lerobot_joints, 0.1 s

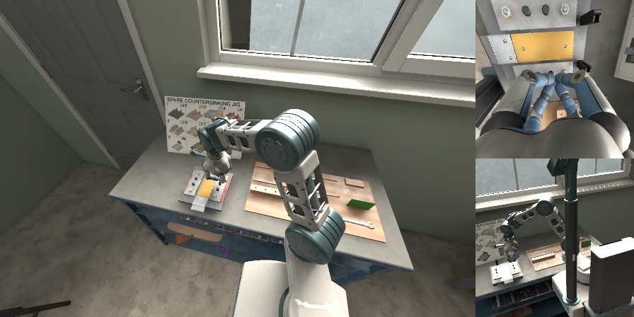R joints -10 -50 24 103 7 50 104, 447 370 96, 10 2 -100, 66 -75 5, 6, tips 0 -13 158, 13 0 158, 0 13 158, -13 0 158. Torso joints 577. Base. Camera 17 182 728, 65 16 -74, 24 -97 0
{"j1.pos": -10.5, "j2.pos": -50.2, "j3.pos": 23.5, "j4.pos": 102.5, "j5.pos": 6.8, "j6.pos": 50.2, "j7.pos": 103.7, "grip.pos": 4, "thumb_x.pos": 0.0, "thumb_y.pos": -12.5, "thumb_z.pos": 157.7, "index_x.pos": 12.7, "index_y.pos": 0.0, "index_z.pos": 158.2, "middle_x.pos": 0.0, "middle_y.pos": 12.7, "middle_z.pos": 157.9, "ring_x.pos": -12.8, "ring_y.pos": 0.0, "ring_z.pos": 158.0, "t1.pos": 577.5, "forward.pos": 0.0, "left.pos": 0.0, "turn_left.pos": 0.0}

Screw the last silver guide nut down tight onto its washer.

{"j1.pos": -9.3, "j2.pos": -52.1, "j3.pos": 23.8, "j4.pos": 101.9, "j5.pos": 6.7, "j6.pos": 51.0, "j7.pos": 79.3, "grip.pos": 3, "thumb_x.pos": 0.0, "thumb_y.pos": -12.5, "thumb_z.pos": 157.4, "index_x.pos": 11.7, "index_y.pos": 0.0, "index_z.pos": 157.9, "middle_x.pos": 0.0, "middle_y.pos": 11.7, "middle_z.pos": 157.4, "ring_x.pos": -11.8, "ring_y.pos": 0.0, "ring_z.pos": 157.7, "t1.pos": 577.5, "forward.pos": 0.0, "left.pos": 0.0, "turn_left.pos": 0.0}
